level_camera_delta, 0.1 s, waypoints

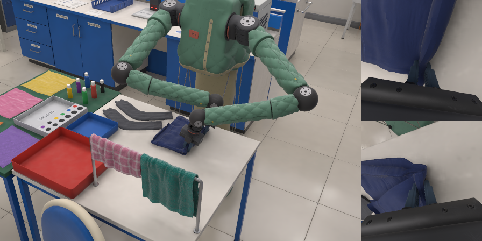R 170 1224 1723, -21 97 11, 85 24 -47, 14. L 79 1223 1569, -21 97 12, 85 24 -48, 14. Base. Camera 1242, 2 56 83, 100 -4 0

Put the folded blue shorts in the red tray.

R498503501500500500493 L498502501500500500494 B500500500
